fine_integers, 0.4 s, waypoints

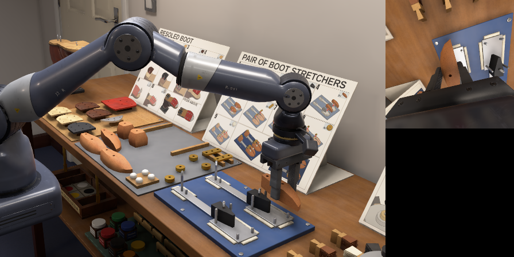R 506 -473 70, 0 0 -100, -100 6 0, 39. Base. Camera -248 -1079 577, 59 72 -36, 78 -63 2
50550,-47280,7039,-21577,22823,-3,3912,0,0,0

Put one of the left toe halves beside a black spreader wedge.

50527,-47222,6245,-21677,22729,16,0,1,1,0
